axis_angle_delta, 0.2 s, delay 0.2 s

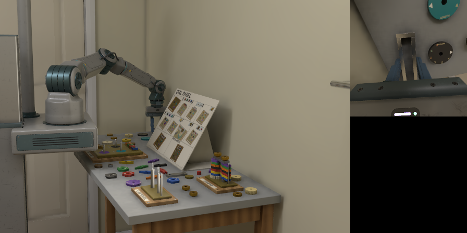R 543 472 25, 0 0 -100, -100 7 0, 34. Base. Camera -27 -1797 513, 28 94 -18, 96 -28 1

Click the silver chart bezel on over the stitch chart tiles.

position: -5.8 -6.3 4.0; rotation: -0.04 0.00 1.00 1.7; gripper: 2.4
base: 0.0 0.0 0.0
